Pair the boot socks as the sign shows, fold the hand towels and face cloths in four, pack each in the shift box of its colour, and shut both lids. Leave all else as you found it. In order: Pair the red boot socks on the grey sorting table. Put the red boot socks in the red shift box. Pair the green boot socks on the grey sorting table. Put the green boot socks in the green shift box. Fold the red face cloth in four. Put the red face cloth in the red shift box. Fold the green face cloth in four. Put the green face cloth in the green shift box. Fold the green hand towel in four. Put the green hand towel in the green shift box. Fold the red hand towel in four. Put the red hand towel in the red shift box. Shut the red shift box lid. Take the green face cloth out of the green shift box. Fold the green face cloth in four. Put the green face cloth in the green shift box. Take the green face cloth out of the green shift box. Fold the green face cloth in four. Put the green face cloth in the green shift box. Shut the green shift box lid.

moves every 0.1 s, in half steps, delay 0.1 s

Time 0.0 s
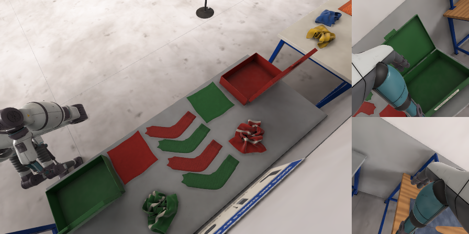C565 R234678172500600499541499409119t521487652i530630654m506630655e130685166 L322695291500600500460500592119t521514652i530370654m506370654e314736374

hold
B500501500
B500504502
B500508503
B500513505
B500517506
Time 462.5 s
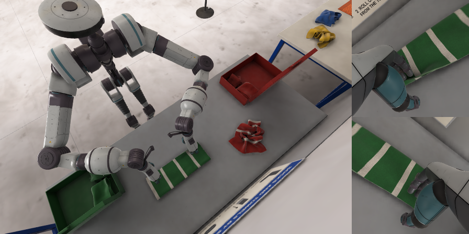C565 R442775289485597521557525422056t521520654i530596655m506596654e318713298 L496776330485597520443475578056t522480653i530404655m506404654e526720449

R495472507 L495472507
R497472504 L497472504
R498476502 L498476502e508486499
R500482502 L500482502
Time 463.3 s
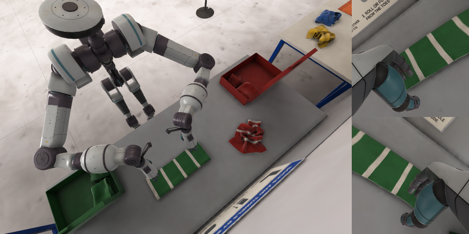C565 R441768291485597521557526422056t521520654i530596655m506596654e317709296 L496768331485597521443474578056t522480653i530404655m506404654e528717449

hold
R500498500 Lt500498500i500502500m500501500
R492496503 L504498499498508500500t500495500i500505500m500505500
R483490508498498500500 L508496497498518500500i500505500
R474486513498496498500 L515494496496526499500t500499500i500501500m501500500
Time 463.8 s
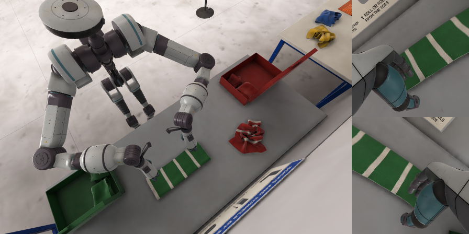C565 R439767291485597520558525422056t521520654i530596655m506596654e315709297 L497768330486597521448475581048t522476653i530408655m506408654e529716450

R468482514496496497500 L517494492494532499500t500493499i500504499m500501500
R462482513496496497500 L519494492494536499500t499500500i500501500m500501500
R462482515498494498500 L517494492494536499500t500498500i500502500m500501500
R462484513498494498500 L519496492494536499500t500492499i500506500m500504500
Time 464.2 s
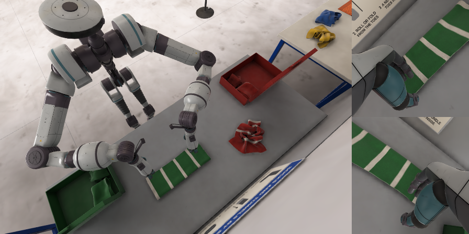C565 R432763294486598517561522424056t521520654i530596655m506596654e306706298 L500767329492598520470479593044t521474653i530410654m506409654e530714453

R462482513498496498500 L519496492494536499500t500501500i500499500m500501500e507484511
R462482513498496498500 L519498492494536499500i500498500e507484509
R460484515498494498500 L517498490494534499500
R460486515498494500500 L517502492494534501500
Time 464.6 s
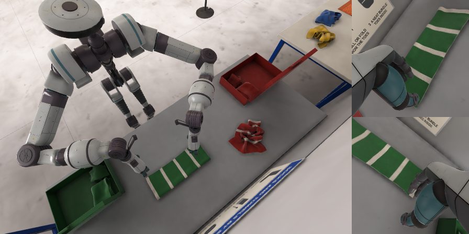C565 R423760297488598515564519426056t521520654i530596655m506596654e297703300 L505766327499599517496483598044t521474653i530410654m506410654e531712454

R460482513498496498500 L517498492494536501500
R458484513498496498500 L519500492494536501500
R458486513498496498500 L517502490494536501500
R458484513498496498500 L519500490494536503500
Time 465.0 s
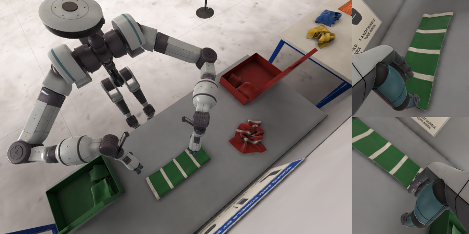C565 R415756300489599512567516428056t521520654i530596655m506596654e286700303 L509766325502599512522488597045t521475653i530409654m506410654e531711455

R458484513498494500500 L519502490496536503500
R456486512498494500500e451470518 L519504490496534503500
R456486512498496498500 L517506490496534503500
R454486512498496498500 L517506490496536503500
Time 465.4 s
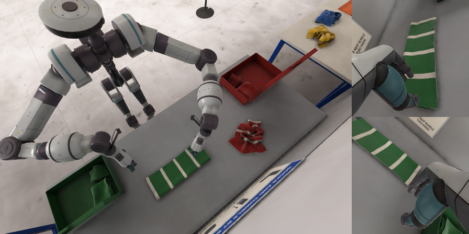C565 R404752302490599509570514430056t521520654i530596655m506596654e276694307 L513767322502600507550493586045t521475653i530409654m506410654e531712452

R454488512500496498500 L515508490496536503500
R454486510500496498500 L518506488493536505500
R454486510498494498500 L517508490495536505500e494502469
R456488510 L517510492496532503500e494498469
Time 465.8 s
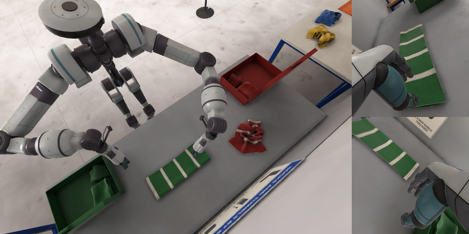C565 R395750304491599508573512432056t521520654i530596655m506596654e264688313 L516768320500600502569498572045t521475653i530409654m506410654e529713446

R462490509498496498500 L515508490496526501500
R471492506 L511504491498520500500
R481496506 L507506495500514500500
R492498501 L503502496500508500500
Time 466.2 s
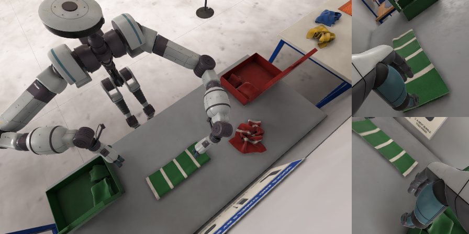C565 R389748306492599507574510434056t521520654i530596655m506596654e257683318 L519770318500600500580500560045t521475653i530409654m506410654e528713441

hold
R500500500
hold
hold
L500508498
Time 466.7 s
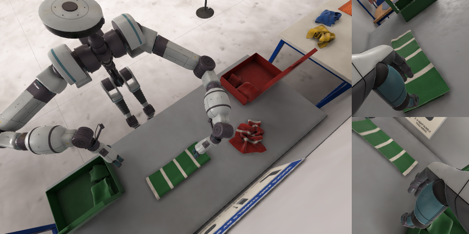C565 R389748306492599507574511434056t521520654i530596655m506596654e257683318 L519770318500600500581500559045t521475653i530409654m506410654e527713440

L499516496500500502500
L497526494498500502500
L497530492498500502500
L497532494498500502500
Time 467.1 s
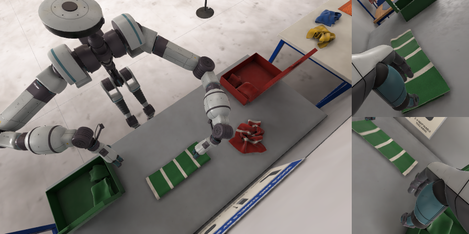C565 R389748306492599507574511434056t521520654i530596655m506596654e257683318 L519774317499600499580501559045t521475653i530409654m506410654e526716439

L497530496
L498530498
L499526496
L500520498
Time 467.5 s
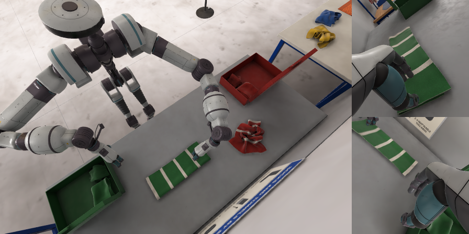C565 R389748306492599507574511434056t521520654i530596655m506596654e257683318 L518781316498600499580503559045t521475653i530409654m506410654e524719438

L500512500
L500506500
hold
hold
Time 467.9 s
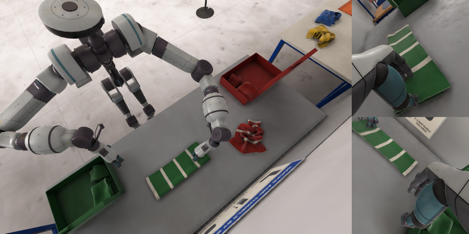C565 R389748306492599507574511434056t521520654i530596655m506596654e257683318 L518782316498600498580502559045t521475653i530409654m506410654e524720438

hold
L500504500
L500506500
L500508500
L500506500
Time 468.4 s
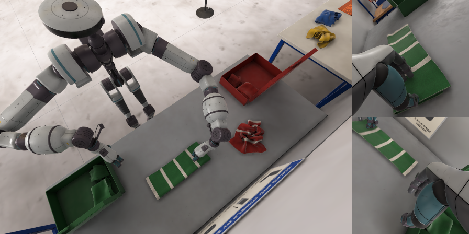C565 R389748306492599507574511434056t521520654i530596655m506596654e257683318 L518784316498600499580502559045t521475653i530409654m506410654e524720438

L500506500
L500506500
L498508500
L500508500
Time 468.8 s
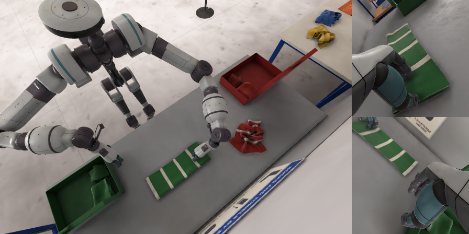C565 R389748306492599507574511434056t521520654i530596655m506596654e257683318 L518785316498600498580502559045t521475653i530409654m506410654e523721438

L500506500
hold
Lm500499501
hold
Lt500500501
hold
Lt500499500i500501500m500501500
L498506498t500495500i500504500m500505500
L496506497t500494500
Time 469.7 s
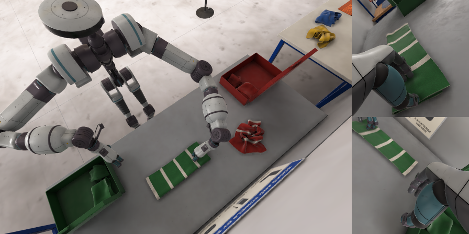C565 R389748306492599507574511434056t521520654i530596655m506596654e257683318 L518785316498600498580502559043t521474653i530410654m506411655e523721438

L494506497i500504500m500505500
L495506495t500494500i500504500m500505500
L495506495t500494499i500504500m500505500
L494508497t500493499i500504500m500505500
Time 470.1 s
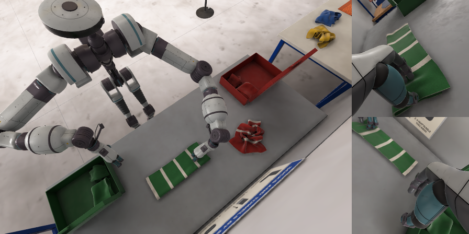C565 R389748306492599507574511434056t521520654i530596655m506596654e257683318 L517785315498600498580502559033t521469654i530416654m506417655e523721437

L496506497i500504500m500505500
L496506497t501495500i500504500m500505500
L497506496i500504500m500505500
L497506496t501496500i500504500m500506500
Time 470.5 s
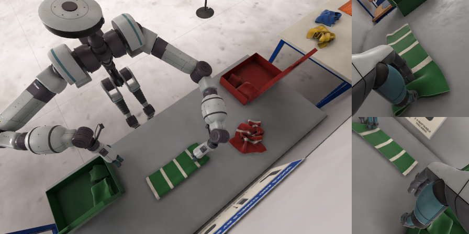C565 R388748306492599507574511434056t521520654i530596655m506596654e257683318 L516785314498600498580502559022t521465653i530421654m506423655e523721436

L496508497t500495500i500504500m500505500
L494506497t500494500i500504501m500506500
L494506497t500494500i500504501m500506500
L496508497t501493499i500505500m500506499
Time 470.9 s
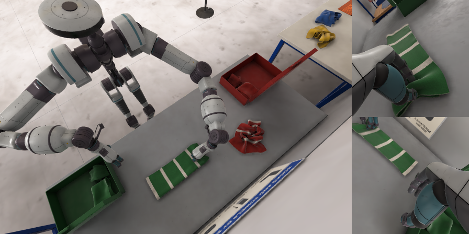C565 R389748306492599507574511434056t521520654i530596655m506596654e257683318 L515785314498600498580502559014t521461654i530426655m506428655e522721436

L496508497t501493499i500506499m500506499
L496508497t501497499i500507499m500507499
L496506497i500506500m500501500
Li500506500
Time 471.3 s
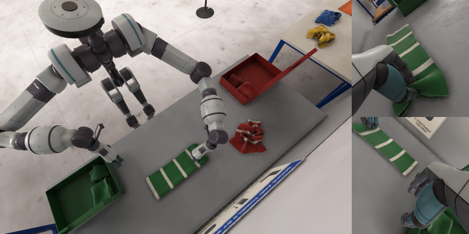C565 R388748306492599507574511434056t521520654i530596655m506596654e257683318 L514785313498600498580502559011t521462654i530431655m506432655e522721435

L500508500i500507499m500499499
Li500508499
Lt501490498i500507498m500503499
Lt502478493i499514494m501507497
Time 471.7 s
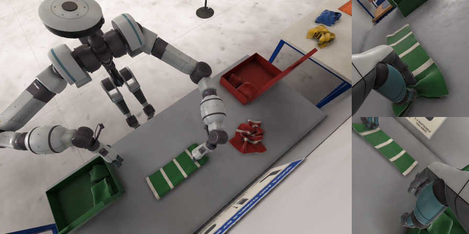C565 R388748306492599507574511434056t521520654i530596655m506596654e257683318 L514785313498600498580502559010t521462654i530434656m506431654e522722435

Lt504467488i499520490m501511496
L502506500t504465487i499521490m501511495
hold
hold
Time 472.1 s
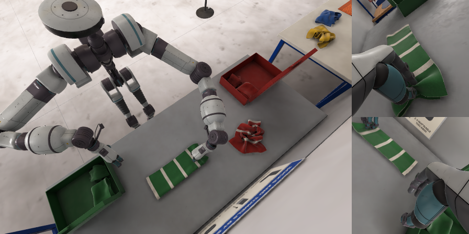C565 R388748306492599507574511434056t521520654i530596655m506596654e257683318 L514785313498600498580502559003t520458653i529436654m506433654e522722435

Lm500511495
Lt506467487i500521491
L500500500
L500492500
L500480500502500498500t505466487m501512495
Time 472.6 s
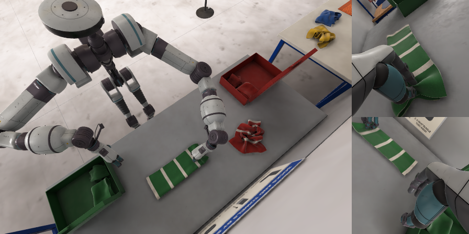C565 R389748306492599507574511434056t521520654i530596655m506596654e257683318 L514784313498600498580502559002t520458653i533438654m505433654e522721435

L498470498
L496466497502500498500i495519491
L494468497502500498500t505466487i495520491
L495468493502500498500
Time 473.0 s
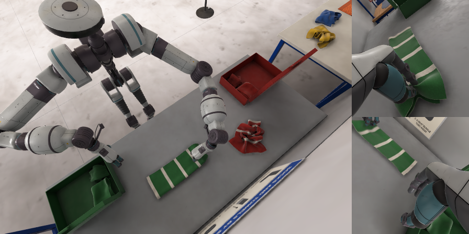C565 R389748306492599507574511434056t521520654i530596655m506596654e257683318 L513777313500600500580500559000t519457653i532438655m505436654e523719435

L493468493503500496500i496521490m502510495
L489470492503500496500t506465486i497522490m502511495
L487470492503500496500
L487474490503500496500
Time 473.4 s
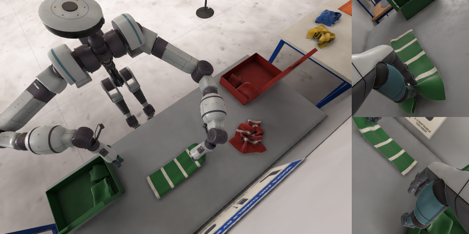C565 R389748306492599507574511434056t521520654i530596655m506596654e257683318 L511771311502600501580498560000t519457654i531438655m505436654e524716433

L489478491502500498500i497522490m501512494
L491486493502500498500
L493488495e503486492
Lt507463485
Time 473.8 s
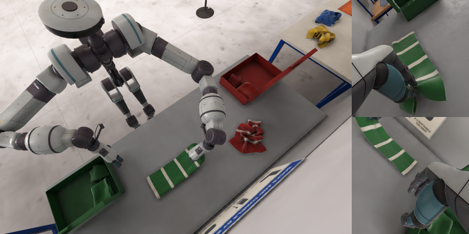C565 R389748306492599507574511434056t521520654i530596655m506596654e257683318 L509767309504600503580495560000t518458654i531440654m504437654e524713431

hold
hold
hold
hold
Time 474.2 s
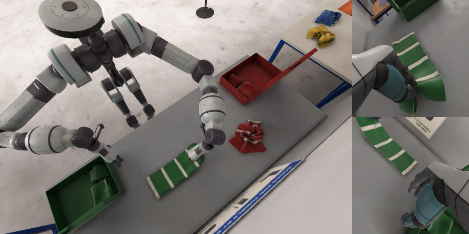C565 R389748306492599507574511434056t521520654i530596655m506596654e257683318 L509767309504600503580495560000t518458654i531440654m504437654e525713431

hold
L493490495502500498500
L485482490503500496500
L478472483503500496500
L474468480505500495500
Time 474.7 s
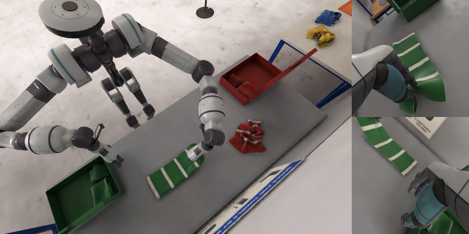C565 R389748306492599507574511434056t521520654i530596655m506596654e257683318 L507764308505600504580493560000t519458654i531440654m504437654e524711428

L471466478505502493500
L467470475505502493500
L465474475505500495500
L463476473503500494500
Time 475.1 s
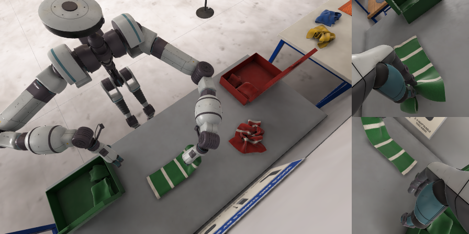C565 R389748306492599507574511434056t521520654i530596655m506596654e257683318 L501757303510599508580487559000t519458654i531440654m504437654e522707421

L461480473503500492500
L461480473505500493500e487478460
L459484472505500495500
L461486471505500495500
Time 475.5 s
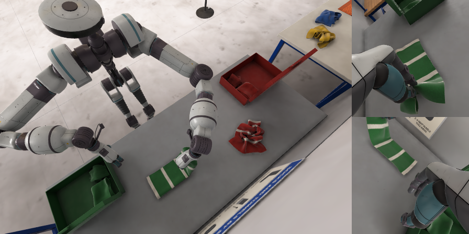C565 R389748306492599507574511434056t521520654i530596655m506596654e257683318 L493753297515598511579482558000t519458654i531440654m504437654e519704412

L460490470505500495500
L460492470503500492500
L458496470503500492500
L458500470503500492500
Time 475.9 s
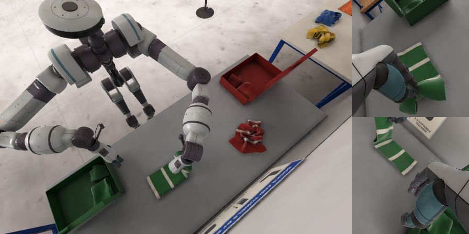C565 R389748306492599507574511434056t521520654i530596655m506596654e257683318 L484751291519597514578476558000t519458654i531440654m504437654e514701403

L460506470505500495500
L460510470505500495500e471490460
L460514470503500492500e471490460
L459514472503500492500e469494462
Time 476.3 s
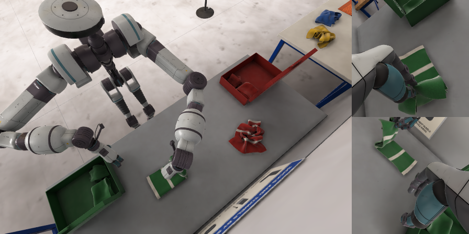C565 R389748306492599507574511434056t521520654i530596655m506596654e257683318 L476752285523596518577471557000t519458654i531440654m504437654e508700394

L459518472505500495500e465498461
L461518473503500494500
L461522473503500492500
L463522475503502492500
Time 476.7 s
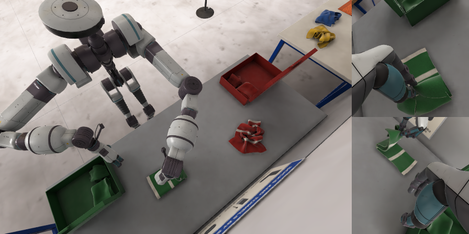C565 R389748306492599507574511434056t521520654i530596655m506596654e257683318 L467756279528594521575466556000t519458654i531440654m504437654e500700386

L465524475505502495500
L467528477505500495500
L468528480503500494500
L474526482501500494500
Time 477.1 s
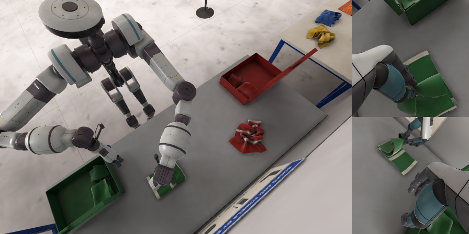C565 R389748306492599507574511434056t521520654i530596655m506596654e257683318 L460762274531592524574460554000t519458654i531440654m504438654e491701379

R500500500 L483520488501500496500
L487514492
L494506497500500498500
L498502500
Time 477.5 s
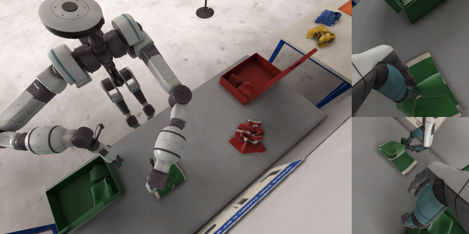C565 R389748306492599507574511434056t521520654i530596655m506596654e257683318 L457766272534591525573458554000t519458654i531440654m504438654e488701377

hold
hold
hold
hold
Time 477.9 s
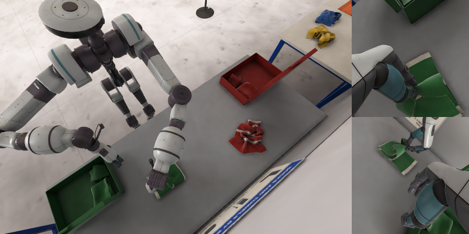C565 R389748306492599507574511434056t521520654i530596655m506596654e257683318 L457766272534591525573458554000t519458654i531440654m504438654e488701377

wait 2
L494506497
L491512493502500498500
L487520490503500496500
L485522488503500496500
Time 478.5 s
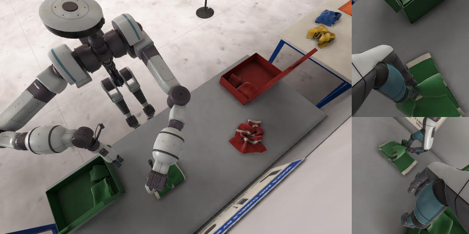C565 R389748306492599507574511434056t521520654i530596655m506596654e257683318 L455768270535590526573456553000t519458654i531440654m504438654e485702375

L483526490503500496500
L483524490503500494500
L485526490503500494500e472496482
L485526490503502496500e474488482
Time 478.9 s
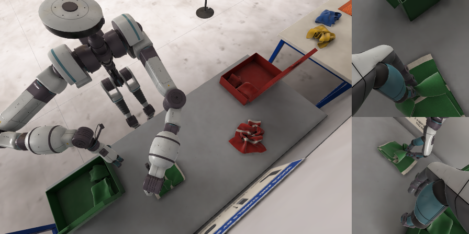C565 R389748306492599507574511434056t521520654i530596655m506596654e257683318 L452774268538588528571453552000t519458654i531440654m504438654e479702371

L489524492503500496500e478488485
L491522493503500496500e479492487
L493518495e485498490
L496512497500500498500
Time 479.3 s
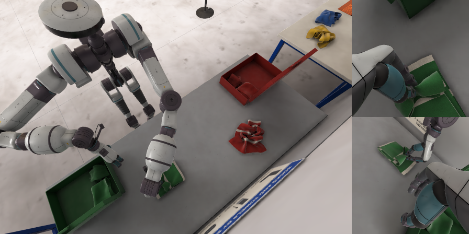C565 R389748306492599507574511434056t521520654i530596655m506596654e257683318 L450779267540587530570450551000t519458654i531440654m504438654e474701368

L498504498
hold
hold
hold
L504494503498500502500t506467488i498515493m502506496
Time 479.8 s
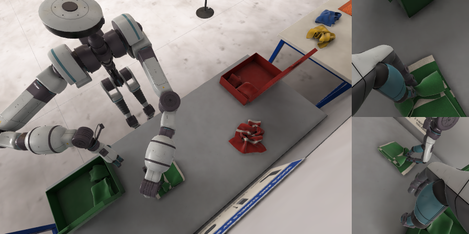C565 R389748306492599507574511434056t521520654i530596655m506596654e257683318 L450779267540587530570450551000t519458654i531440654m504438654e473701368

L505488505497500504500t504488495i499495500m501490500
L509480507495500507500t503512499i499476502m500475501
L509474507492500511500t502524500i499467500m501470501
L511474508492500511500t503528501i499470499m501476500
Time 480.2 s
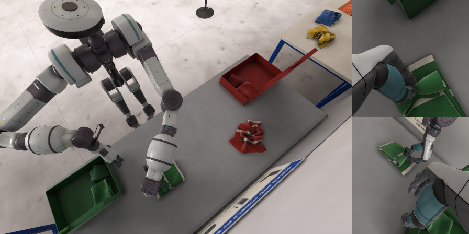C565 R389748306492599507574511434056t521520654i530596655m506596654e257683318 L451776268537589527571454553015t520460652i530427656m505422655e480701371

L509474507492500511500t501516500
L511474508492500511500t500504500i500494500
L513474508492500511500
L511474508492500511500i500502500
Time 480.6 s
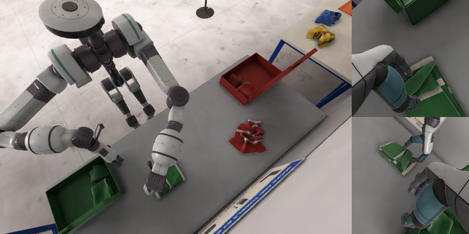C565 R389748306492599507574511434056t521520654i530596655m506596654e257683318 L453770269529593521575464555057t522481653i530403655m506404654e488701377

L511476509492500511500t500499500
L511478509494500511500
L509480507495500509500
L508484503495500505500e518494515
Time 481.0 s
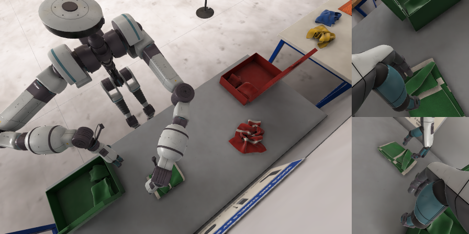C565 R389748306492599507574511434056t521520654i530596655m506596654e257683318 L455765271521596516578473557056t521480653i530404655m506404654e494702382

L504490503497500504500
hold
L502500502500500502500
L502500500
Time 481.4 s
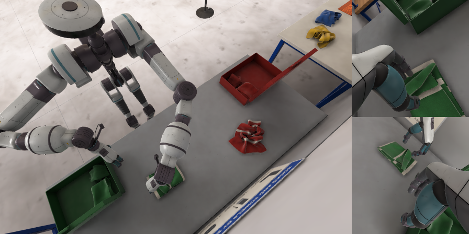C565 R389748306492599507574511434056t521520654i530596655m506596654e257683318 L455763271520597514578476557056t521480653i530404655m506404654e495702383

hold
hold
L500504502497500504500
L500506502495500509500
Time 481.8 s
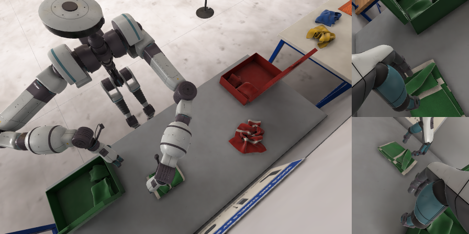C565 R389748306492599507574511434056t521520654i530596655m506596654e257683318 L455764271518597513578477558056t521480653i530404655m506404654e496702384

L501512504490500513500
L501514504488500517500
L503520506487500519500
L501520504485500518500
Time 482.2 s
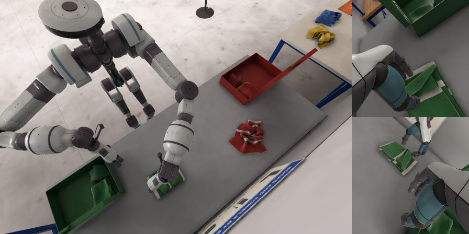C565 R389748306492599507574511434056t521520654i530596655m506596654e257683318 L455767272507600506580491559056t521480653i530404655m506404654e499709390

L501522504485500518500
L501524504487500519500
L501526504487500519500
L504526503487500519500
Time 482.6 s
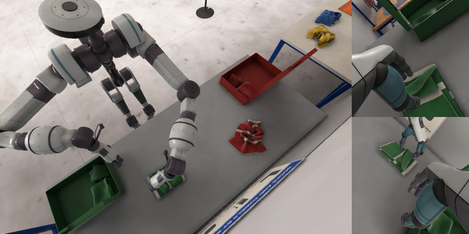C565 R389748306492599507574511434056t521520654i530596655m506596654e257683318 L455771272496600497580505559056t521480653i530404655m506404654e501718396

L502528502487500519500
L500528502488500515500
L496532499493500509500e494524511
L493528495
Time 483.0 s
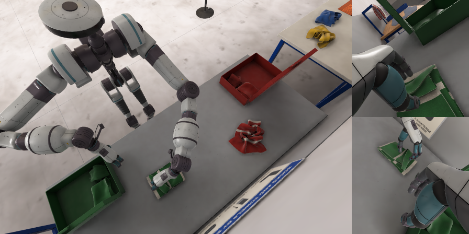C565 R389748306492599507574511434056t521520654i530596655m506596654e257683318 L454777272484598488579520558056t521480653i530404655m506404654e500726401

L483518488
L476508483
L472502480
L472500480
